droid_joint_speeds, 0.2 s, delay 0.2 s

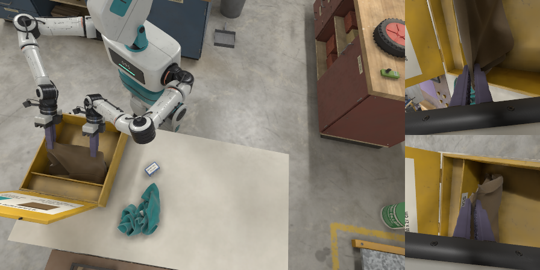R joints 105 38 -115 105 -115 42 -36, 594 -93 191, 57 31 -76, -68 -36 -64, 7. L joints 103 13 -109 110 64 -93 36, 500 84 192, 57 30 -77, -67 -36 -64, 8. Torso joints 398. Base. Camera 586 634 1330, -39 -17 -90, -60 79 11

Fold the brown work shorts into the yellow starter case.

[-0.04, 0.03, -0.03, 0.06, -0.06, 0.02, 0.04, 0.96, -0.08, -0.02, 0.00, 0.03, -0.01, 0.02, 0.07, 0.96, 0.000, 0.000, 0.000, 0.00]
